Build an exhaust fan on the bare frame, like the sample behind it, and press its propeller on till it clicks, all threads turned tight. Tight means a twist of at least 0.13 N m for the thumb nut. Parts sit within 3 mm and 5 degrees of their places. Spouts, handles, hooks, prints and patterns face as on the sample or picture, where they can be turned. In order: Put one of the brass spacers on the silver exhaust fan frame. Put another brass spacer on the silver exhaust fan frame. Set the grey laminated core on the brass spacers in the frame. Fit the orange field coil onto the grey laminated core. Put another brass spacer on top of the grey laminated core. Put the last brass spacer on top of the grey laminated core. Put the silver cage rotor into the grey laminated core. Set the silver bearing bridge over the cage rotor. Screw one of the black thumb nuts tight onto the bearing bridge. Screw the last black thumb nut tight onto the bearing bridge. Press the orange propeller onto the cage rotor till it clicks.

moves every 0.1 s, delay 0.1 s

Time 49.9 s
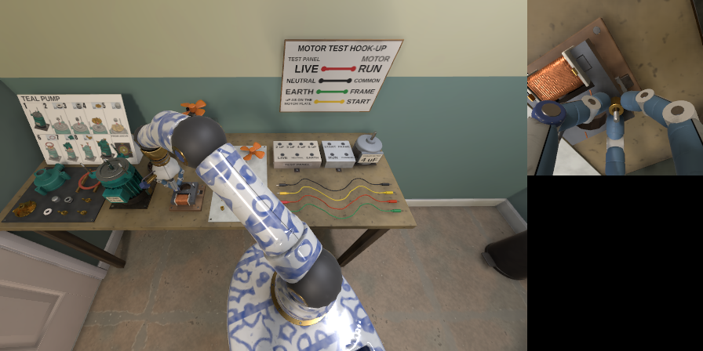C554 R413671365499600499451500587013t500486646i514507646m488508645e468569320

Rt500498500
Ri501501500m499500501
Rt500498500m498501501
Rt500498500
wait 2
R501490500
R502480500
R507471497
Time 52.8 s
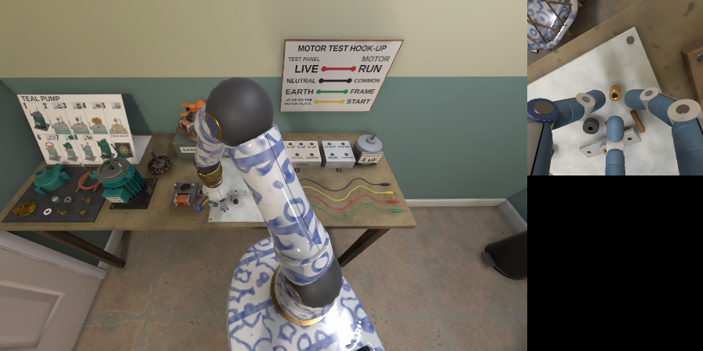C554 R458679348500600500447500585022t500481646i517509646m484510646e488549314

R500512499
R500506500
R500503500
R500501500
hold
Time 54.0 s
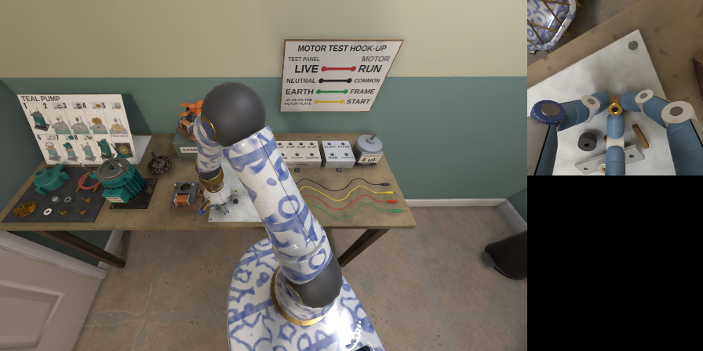C554 R458683348500600500447500585012t500486646i512507647m488507647e486551316

Rt500506496i491495494m509494494
Ri492495495m509495495
Rt500506497m508496496
hold
hold
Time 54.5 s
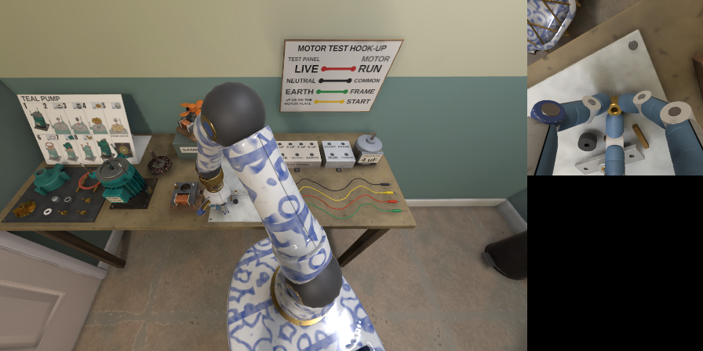C554 R458683348500600500447500585009t500487645i511506645m489506645e486551316

R500490500
R498479501500498500500
R489473507500488500500
R479471513500478500500
R473473517500472499500
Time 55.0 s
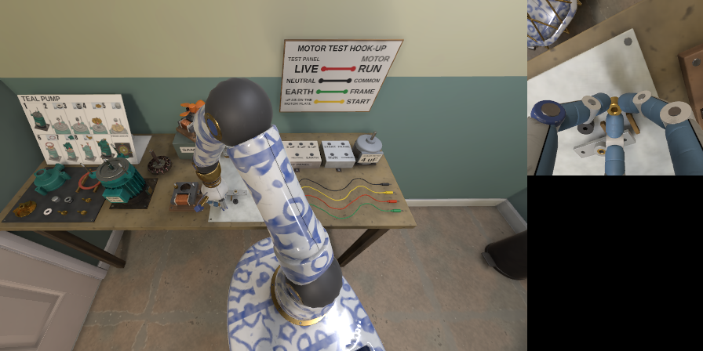C554 R454674350500600500437500577009t500487645i511506645m489506645e489548313

R470475518500469500500
R469476519500468500500
R470477519500468500500
R471478518500470500500
R473480516500473500500
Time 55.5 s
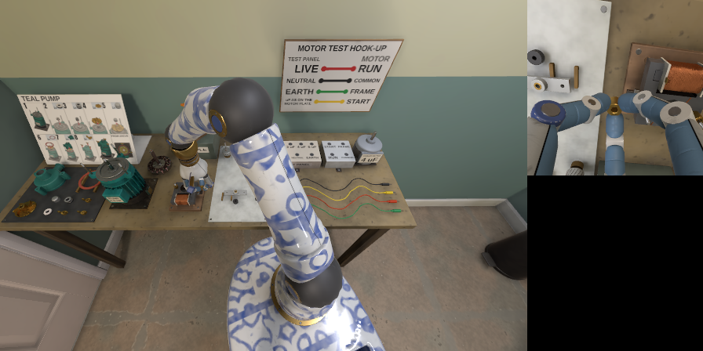C554 R438660361501600500404501528009t500487645i511506645m489506645e488552319

R481489512500480501500
R488498508500487501500
R495502504
R498504500
R500502499501500500500
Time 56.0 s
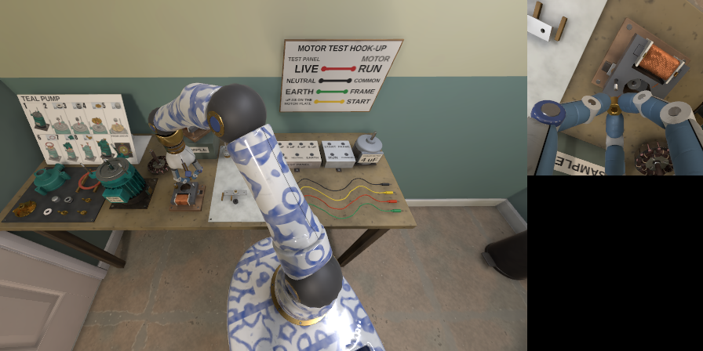C554 R430657365501600500400501501009t500487645i511506645m489506645e486555322

hold
R500500500
hold
R500501500
R500505500
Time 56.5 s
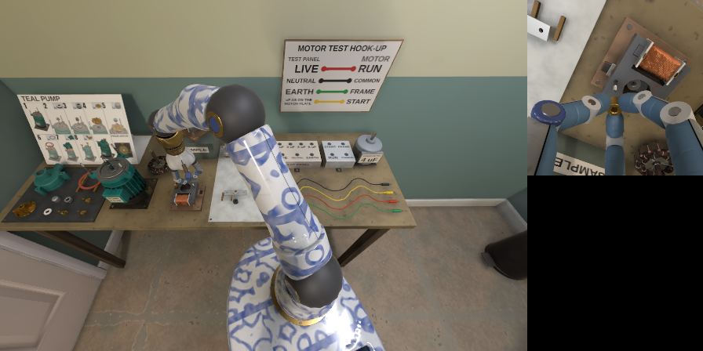C554 R430657365501600500400501501009t500487645i511506645m489506645e486555322

R500511500
R500513500i494495496
R500513500500500499500
R500512500
R500512500
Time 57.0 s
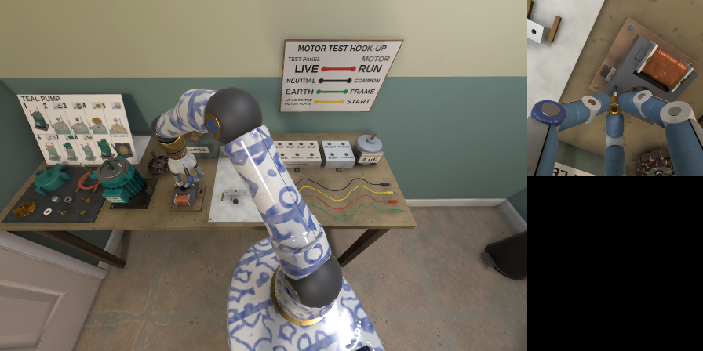C554 R430663365502600500400502501009t500487645i511505645m490506645e484558324

R500514500
R500516500
R500512500
R501506500
R500502500
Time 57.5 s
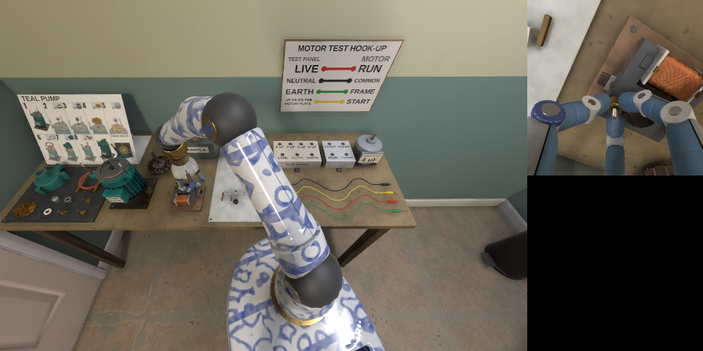C554 R430670365502600500400502501009t500487645i511505645m490506645e482561325

hold
hold
hold
Rt500503499i496498499m503498499
Rt500501500i499500500m501500500
Rt500499500i501500500m499500500
